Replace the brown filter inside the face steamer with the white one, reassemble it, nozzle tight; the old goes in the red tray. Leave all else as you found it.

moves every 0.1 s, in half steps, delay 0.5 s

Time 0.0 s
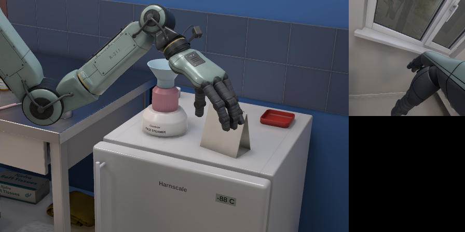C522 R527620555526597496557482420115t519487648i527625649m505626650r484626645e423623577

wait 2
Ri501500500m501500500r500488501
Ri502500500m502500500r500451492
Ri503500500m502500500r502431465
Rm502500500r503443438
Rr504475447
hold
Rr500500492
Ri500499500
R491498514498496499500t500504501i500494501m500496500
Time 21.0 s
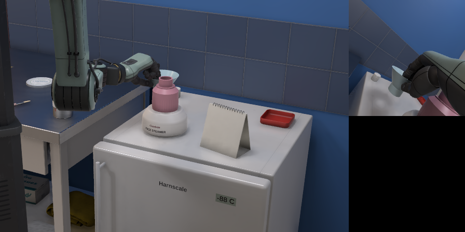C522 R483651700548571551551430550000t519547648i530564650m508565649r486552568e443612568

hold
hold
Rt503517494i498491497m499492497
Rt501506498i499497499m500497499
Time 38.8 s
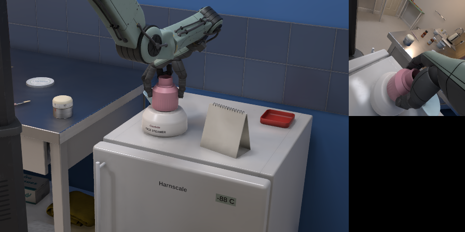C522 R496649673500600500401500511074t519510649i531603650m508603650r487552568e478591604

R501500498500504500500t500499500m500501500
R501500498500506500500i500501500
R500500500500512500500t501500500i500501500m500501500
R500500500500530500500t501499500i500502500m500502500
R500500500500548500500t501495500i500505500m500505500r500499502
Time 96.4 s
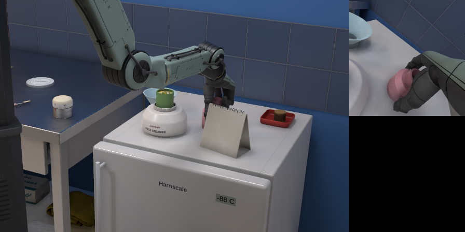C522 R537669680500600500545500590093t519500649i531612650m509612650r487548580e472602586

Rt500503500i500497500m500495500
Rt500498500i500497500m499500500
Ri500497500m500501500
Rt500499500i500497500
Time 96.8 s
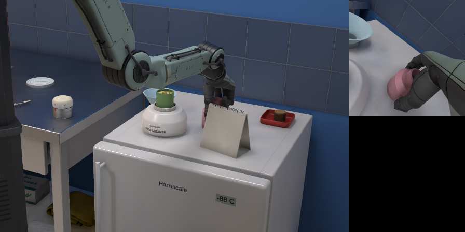C522 R537669680500600500545500590085t519504649i531609650m508607650r487548580e472602586

Rt500499500i500497500
Ri500496500
Ri500501500m500499500
Rt501516500i499495500m500492499r500501498
R500500500500498500500t502532498i499487499m499485497r500500496
Rt502542495i499480498m499481496
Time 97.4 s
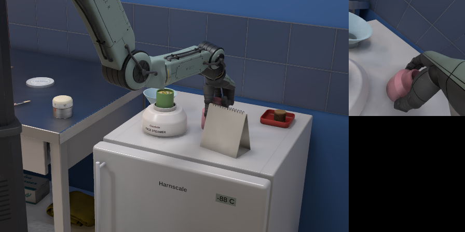C522 R537669680500600500545500590081t520504649i531604650m508604650r487548580e472602586

Ri499480498r500500496
Rt502542493i498477497m500479495r500500497
Rm500479496r500500497
R500496500r500501497
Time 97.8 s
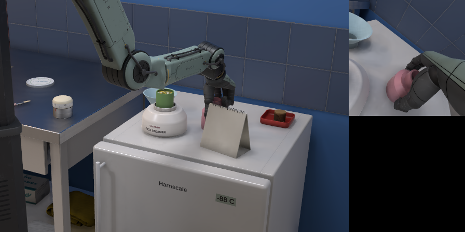C522 R537669680500600500545500590079t520505649i531602650m508602650r487548580e472602586

R500484500
R500470500500502500500r500501497
R500464500
R500468500r500501497
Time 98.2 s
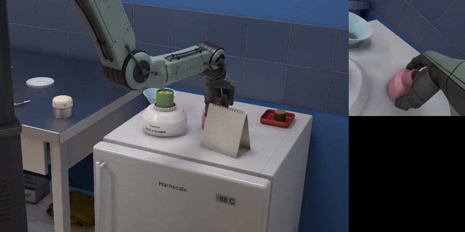C522 R537669680500600500544500590075t520507649i531601650m508601649r487548574e472602586

R500482500
hold
Rt502542493r500501499
hold
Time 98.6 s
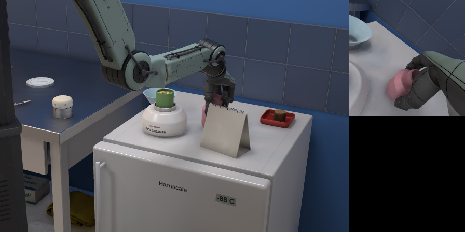C522 R537665680500600500544500590075t520507649i531601650m508601649r487549571e472603586

R498496499500498500500
R492486500500488500500
R482472497500478500500
R472452496500464500500
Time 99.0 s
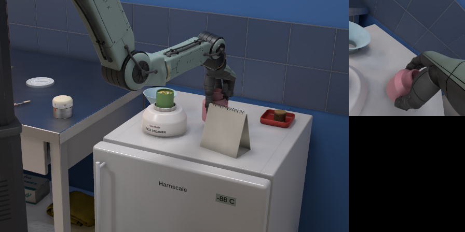C522 R537661680500600500545500590075t520507649i531601650m508601649r487550568e472603585

R463440493500450500500
R459430491500442500500
R454424492499438502500
R452426494499436502500
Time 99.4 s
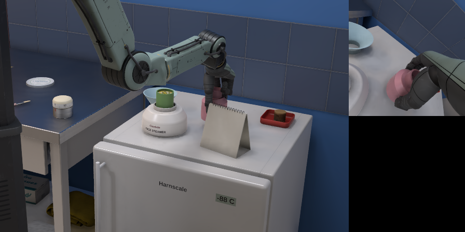C522 R535659680500600500539500592075t520507649i531601650m508601649r487551567e472603585

R449432490499436502500
R442444491499436502500
R438456491498436501500
R430474489497436503500t501542493
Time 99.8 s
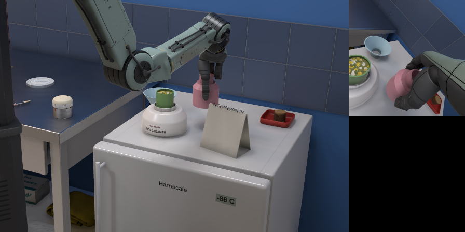C522 R527645678501600500501500600075t520507649i531601650m508601649r487551567e473602585

R424492487497438503500
R428504488499446502500
R440510492499456502500
R460520494498470501500
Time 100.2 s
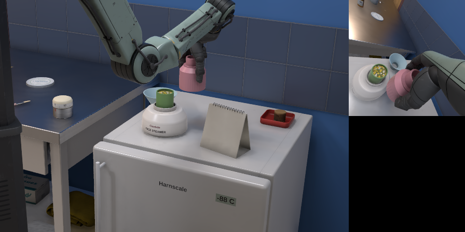C522 R515632677501600501454500589075t520507649i531601650m508601649r487551567e477599589

R480522496499484502500
R490514497
R498504499
hold
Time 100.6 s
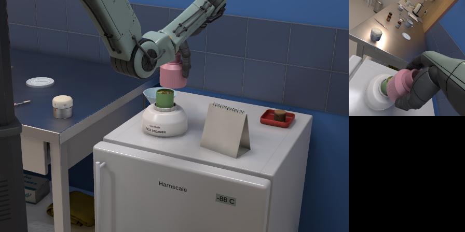C522 R499630674501600501421500561075t519507649i531601650m508601649r487551567e476598594

hold
R499510498500490500500
R497522495503478497500
R496534493506466495500
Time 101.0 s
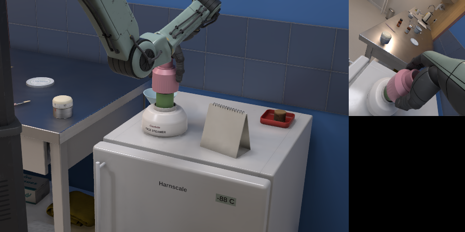C522 R495634673500600501415500552075t519507649i531601650m508601649r487551567e475598595

R497540491506460495500
R498534493506466495500
R497526495505474497500
R499518498502478499500
R499514498501482498500
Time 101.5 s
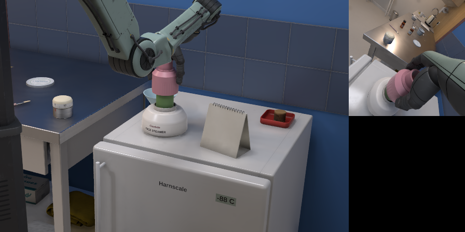C522 R495636673501600502411500545075t519507649i531601650m508601649r487551567e475597595

R500512500
R501510502498498499500
R503506505
R503502505
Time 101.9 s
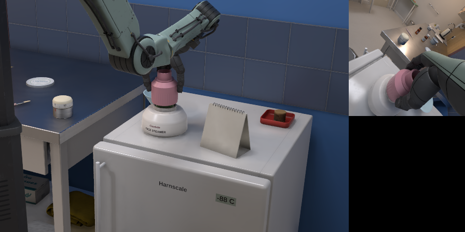C522 R494644672503600506402501521075t519507649i531601650m508601649r487551567e475596597

R503504505497500503500
R504506507493500504500
R503506505491500503500
R499506502493500502500
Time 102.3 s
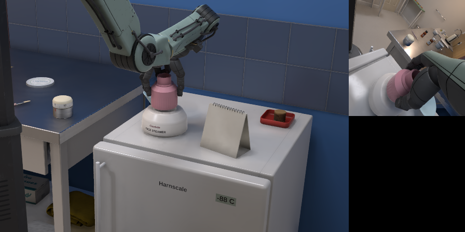C522 R494647672503600506401502513075t519507649i531601650m508601649r487551567e475595599

hold
hold
R500504500500522500500
R501504502499546502500
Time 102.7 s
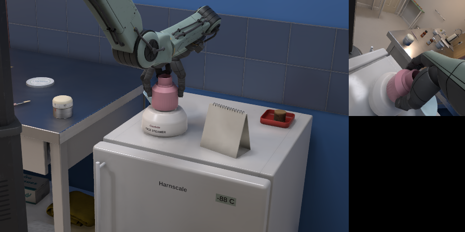C522 R495648673501600503401501512075t519507649i531601650m508601650r487551567e477593602

R501504502500566500500
R502504501500580500500
R502504501502586501500
R502504501502586501500t503542493
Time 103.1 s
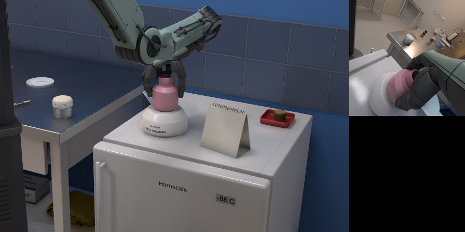C522 R495648673500600501401500512075t519507649i531601650m508601649r487551567e478591603

R502504501500584500500
R502504501500580500500
R502504501501576498500
R502504499501572498500
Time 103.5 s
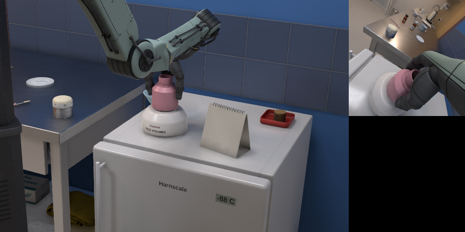C522 R495649673500600500417500556075t518507649i531601650m508601649r487551567e473599592

R502504499502568499500
R502504499501564498500
R502504499500562500500
R502504499500562500500
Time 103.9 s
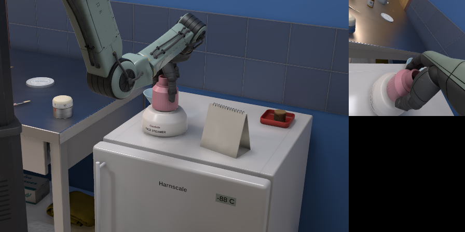C522 R495649674499600500466500594075t519507649i531601650m508601649r487551567e462607579

R502504499500562500500
R501504498500562500500
R501504498501562498500
R501504498498562499500
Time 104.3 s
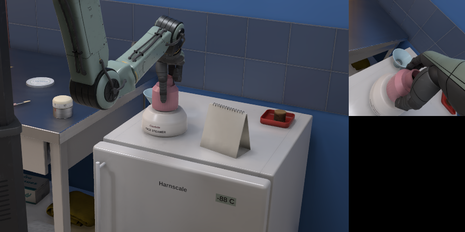C522 R496649674500600500517500599075t519507649i531601650m508601649r487551567e454610571

R501504498498566499500
R501504498500568500500
R501504496500570500500
R501504498498574499500
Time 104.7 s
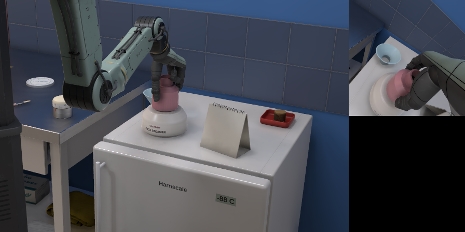C522 R496649674499600501560500580075t519507649i531601650m508601649r487551567e450611569

R501504498498578499500
R501504498498576499500
R499504498498566501500
R499502498499548502500t504542494m500480496
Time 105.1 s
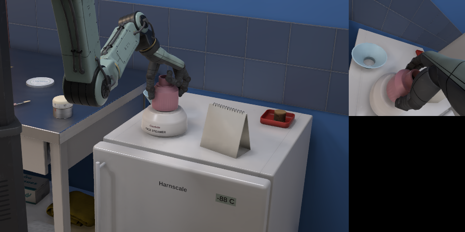C522 R496649673500600501591500542075t519507649i531601650m508601649r487551567e449610575

R501502498500524500500
hold
hold
hold
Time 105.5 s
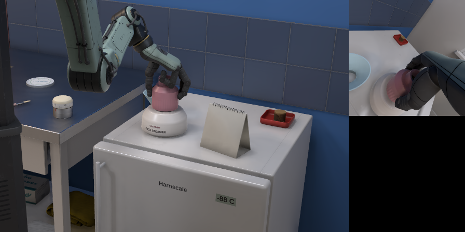C522 R496649673500600501599500487075t519507649i531601650m508601649r487551567e450605589

R498502499t501524498i499488499m500489498
R496500501t500502500i500499500m500499500
R496500501500498500500t500499500i500501500m500501500
R498500501
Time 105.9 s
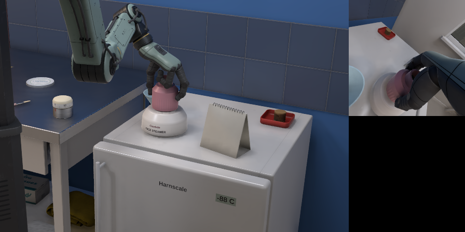C522 R496649673500600501594500465075t520507649i531601650m508601649r487551567e451603595

R498500501500496500500t500499500
R498500501500488500500i499500500m500501500
R500500500500470500500t500496500i500503500m500504500
R500500500500452500500t499497500i500505500m500506500r500498505
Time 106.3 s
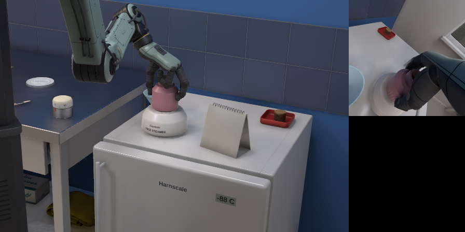C522 R496649673500600500594500466078t520506648i531603650m508602650r487551567e450603595

R498500499500436500500t499499500r500497508
R499500498502426501500t500502500i500502500m500501500r500498509
R501498498502424501500t500502500r500499506
R502498499502428501500r500500504
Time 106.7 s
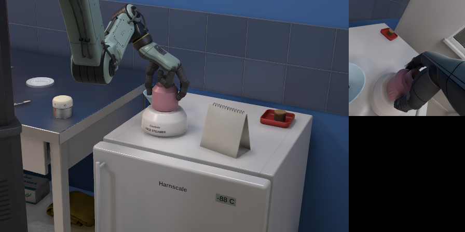C522 R496649673500600500596500473081t520504648i530604650m508604650r487551567e450603594

R502500501502432499500
R500500500502436499500
R501500498500438500500r500500501
R502500499500440500500
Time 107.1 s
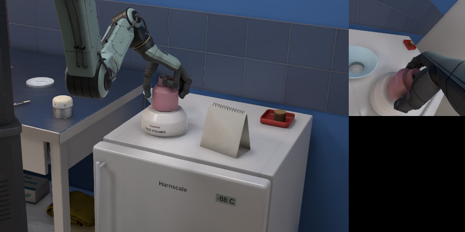C522 R495649673500600500597500523087t520503649i531609650m508609650r487548576e449608582

R502500501502440501500
R500500500502440501500
R501500498502440501500
R502500501500440500500
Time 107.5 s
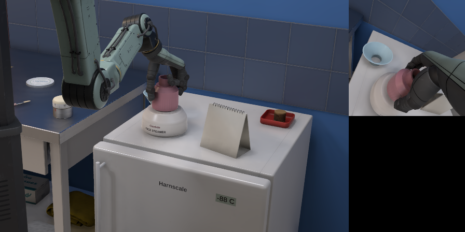C522 R495649673500600500573500568086t520503649i531609650m508608650r487548579e449611571

R502500501499438502500
R500500500499436502500
R501500498500432500500
R502500499500430500500
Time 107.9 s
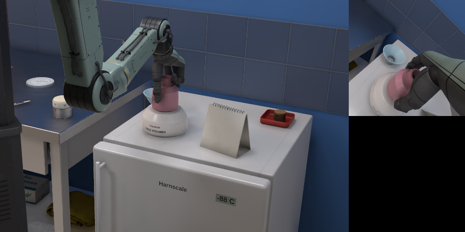C522 R495649673501600500535500594086t520504649i531609650m508608650r487548580e451611568

R502500501499426502500
R500500500498422501500
R502500501498418499500
R502500501498414499500
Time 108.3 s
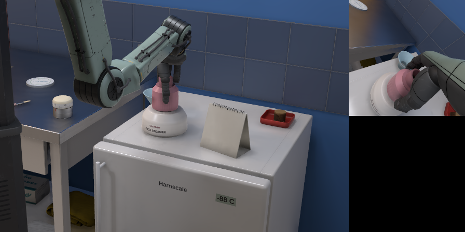C522 R495649673500600500487500599086t520504649i531609650m508608650r487548580e456610573

R500498500498412499500
R498498499498422501500
R498498499498438501500
R500498500498462499500
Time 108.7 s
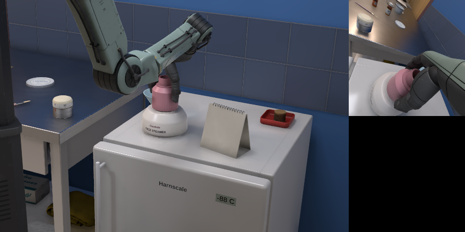C522 R496649673500600501434500575086t520504649i531609650m508608650r487548580e467605583

hold
hold
hold
R501502498t500502500i500498500m500499500
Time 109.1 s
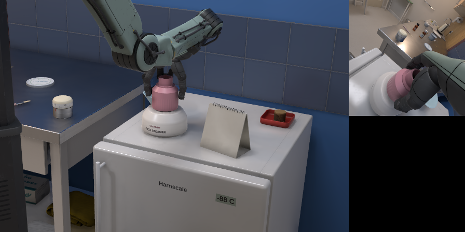C522 R496649673500600501403500524086t520504649i531609650m508608650r487548580e477595599

Rt500505500i500495500m500495500
R500500500500502500500t500506500i500495500
R500500500t500506500i500495500m500495500
R500500500500502500500t500502500i500499500m500499500
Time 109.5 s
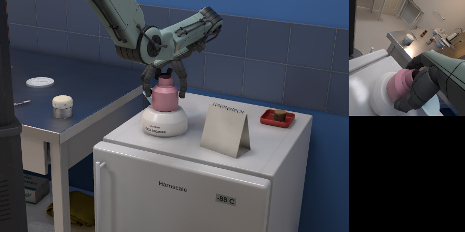C522 R496649673500600500401500513086t520504649i531609650m508608650r487548580e478591603

R500500500500504500500t500516500i499492500m500493499r500500498
R500500500500506500500t502532497i499485500m500485498r500500496
R500500500500510500500t503543493i498479499m500480497
R500502500500528500500r500500496
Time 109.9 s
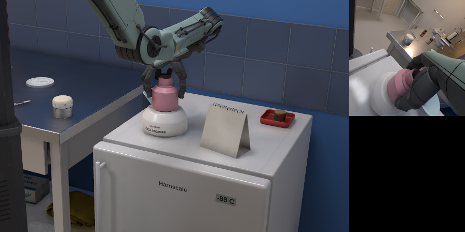C522 R496649673500600500401500514079t520507648i531605650m508605650r487548580e478591603

R500504500500548500500t503543492i498478498m500479496r500500497
R500504500500568500500r500500497
R500504500500584500500r500501497
R500504500502586501500
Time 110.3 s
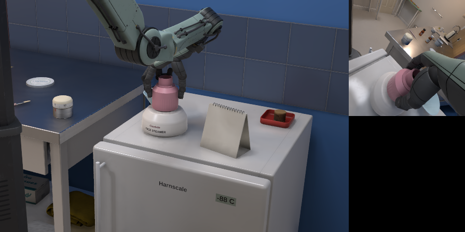C522 R496649673500600500401500517075t519509649i531603650m508604650r487548577e478592603

R500504500502584501500t504542492r500501497
R500504500500582500500
R500504500501576498500r500501497
R500504500501570498500
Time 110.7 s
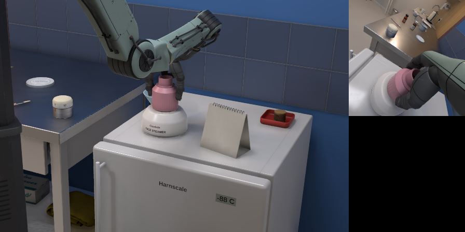C522 R496649673500600500417500556074t519510649i531603650m508604650r487548573e474598594

R500504500502568501500
R500504500502564501500r500501499
R500504500501562498500
R500504500501560498500
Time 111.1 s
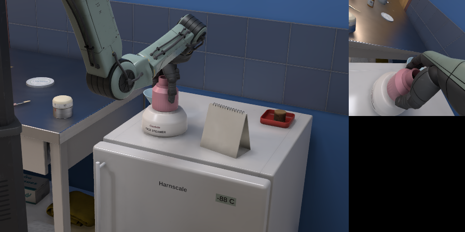C522 R496649673500600499466500594074t520510649i531603650m508603650r487550569e463607579

R500504500501560498500
R500504500500560500500
R500504500500560500500
R500504500501560498500
